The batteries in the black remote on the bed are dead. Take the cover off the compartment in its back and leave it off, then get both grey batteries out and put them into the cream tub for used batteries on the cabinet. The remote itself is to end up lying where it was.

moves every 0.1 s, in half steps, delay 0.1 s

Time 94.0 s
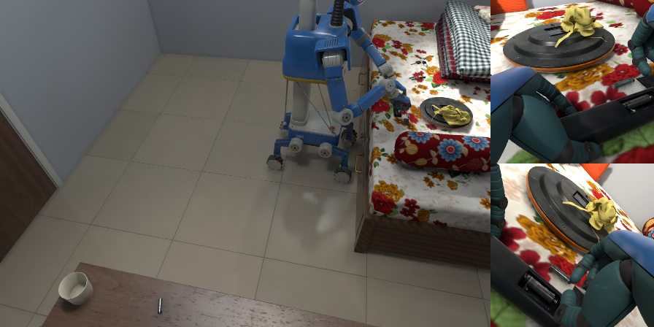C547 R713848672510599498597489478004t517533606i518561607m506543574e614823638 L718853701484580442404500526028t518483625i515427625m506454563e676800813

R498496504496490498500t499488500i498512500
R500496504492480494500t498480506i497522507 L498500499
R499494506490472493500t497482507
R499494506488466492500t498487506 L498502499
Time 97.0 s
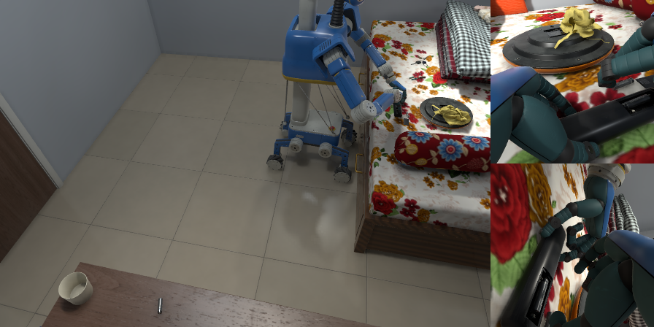C547 R715845680552585495534484593038t516511614i515583614m506543574e629788600 L718854700485579441404501527027t518483624i514427625m506454563e676800813

R500526504500498500500
R501516503
R500508500
R500504500
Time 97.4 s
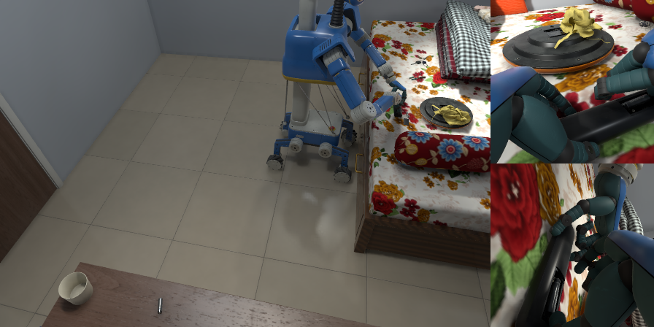C547 R716850680552585496533484593038t515511614i515583614m506543574e630790602 L718854700485579441404501527027t518483624i514427625m506454563e676800813

hold
hold
hold
R500500504
R502500510
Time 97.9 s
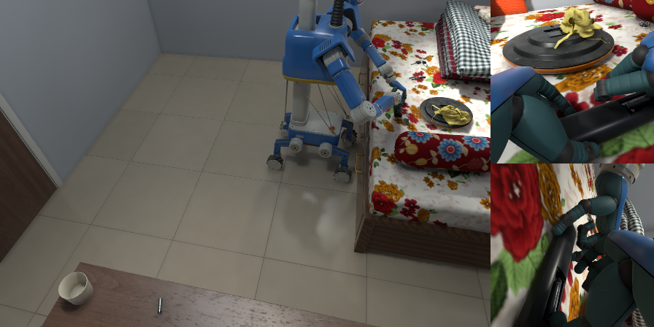C547 R716850680552585496534484593037t515511614i515583614m506543574e630790602 L718854700485579441404501527027t518483624i514427625m506454563e676800813

R502500514500500500500
R503498517
R503500521
R504500522
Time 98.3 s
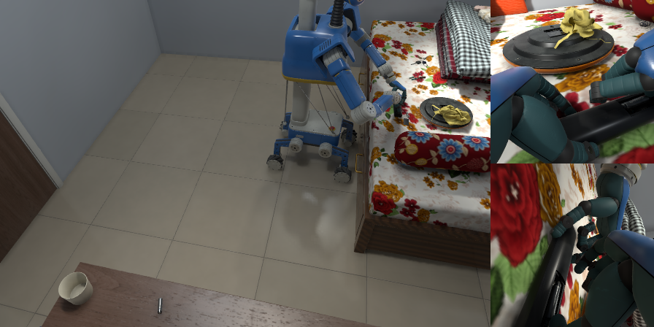C547 R716850682552586495534485593041t514507614i515583614m506543574e631791603 L718854700485579441404501527027t518483624i514428625m506454563e676800813

R504500520t502504499 L497508501
Rt503506498
Rt503507498
Rt504508498
Rt504509497
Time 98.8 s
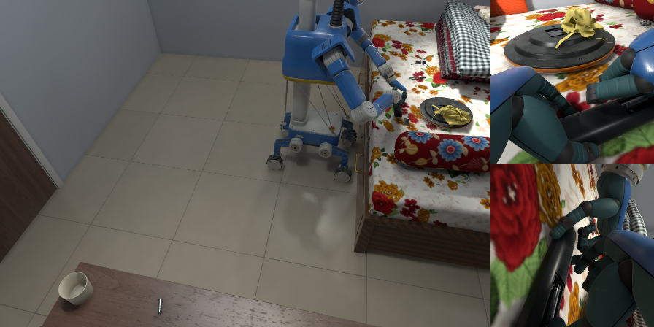C547 R716851683551586494534486593042t513506614i515583614m506543574e631792604 L718854701485580441404501526027t517483624i514428625m506454563e676800814

Rt504510497
Rt504510497
hold
Rt505509497
R501496516t505509497
R501492516t505510496
R500490518
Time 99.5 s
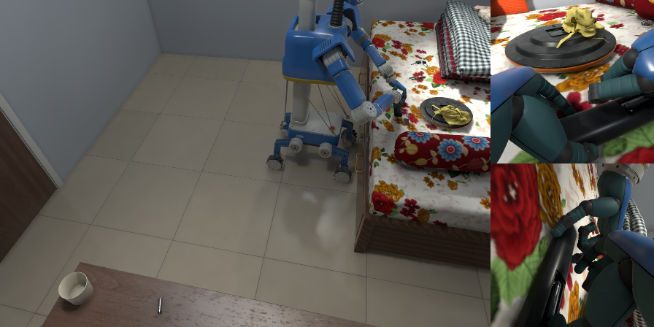C547 R716851683552585494534486593040t514509614i515583614m506543574e631792604 L718854701485580442403501526027t517483624i514428625m506454563e676800814

R501486516
R501484516t502510496
R501482516
R501482516t501510496
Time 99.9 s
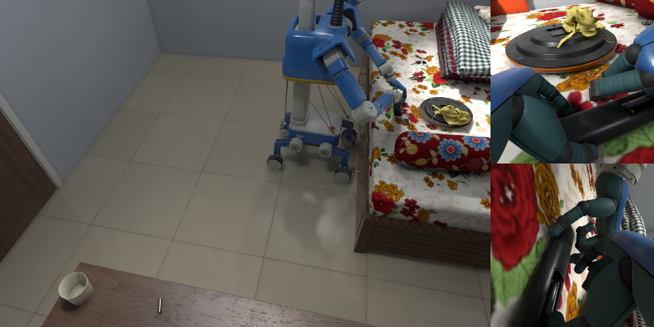C547 R717849683551586494534486593039t517510614i515583614m506543574e632791603 L718854702485580442404501526027t516484624i514428625m506454563e676799814

R501482516t501511496
R501482516
R499486515t501510497 Lt503472493i504524493
Rt502509498
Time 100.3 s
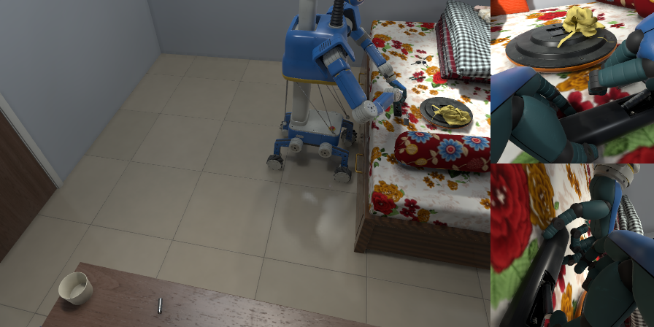C547 R717846683552585494534486593036t515512612i515583614m506543574e632790603 L718854702485580442403501526027t516484624i514428625m506454563e676799814

hold
Rt504507499
hold
R500500509t505506500
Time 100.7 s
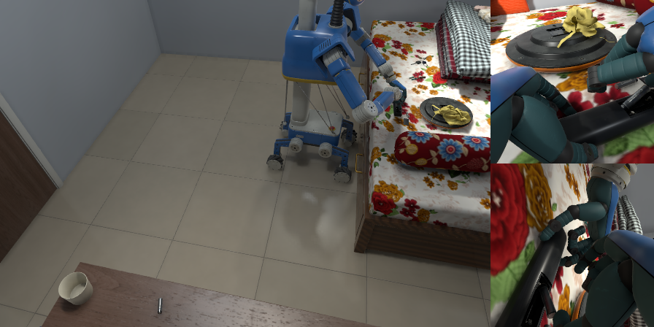C547 R716846684552585494534486593036t513513611i515583614m506543574e632790603 L718854702485580442403501526027t516483624i514428625m506454563e676799814

R500500504t505506501
R499498502t505506501
R500498500t505506501 Lt504472493
R499498497
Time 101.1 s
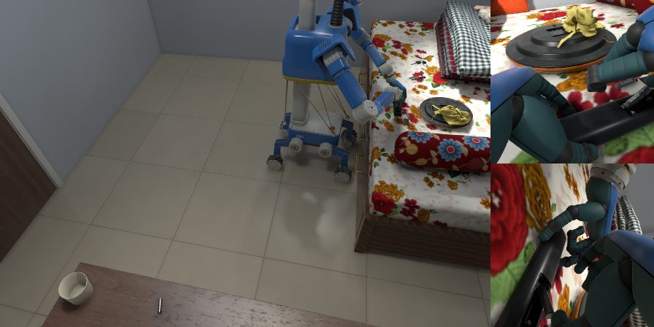C547 R716846684552586495534485593036t515512612i515583614m506543574e632790603 L718854702485580442403501526027t516483624i514428625m506454563e676800814

R498502495
R498508495t503504501
R498512495
R500510496t501503500
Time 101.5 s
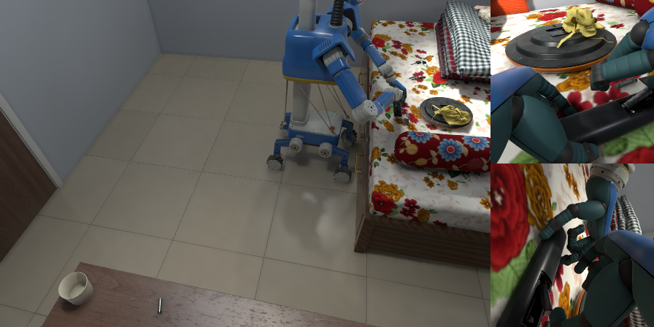C547 R716846682552586495534485593035t517513614i515583614m506543574e631789602 L718854701485580441403501526027t517484624i514428625m506454563e676800814

R498506495t500503500
R497500492t500502500
R497490492t500501500
R499482493500502500500t499499499i501495493
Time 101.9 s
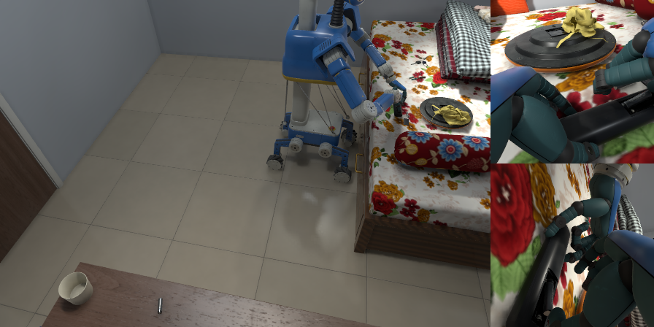C547 R716848681552586495534485593035t517514614i515583614m506543574e631789602 L718854701485580441404501526027t518483624i514428625m506454563e676800814

R500480496504508502500t498497499i502489493
R498484495505516503500i501489495
R498492495508526506500i501491499
R499496493512532508500t499499500i501488500
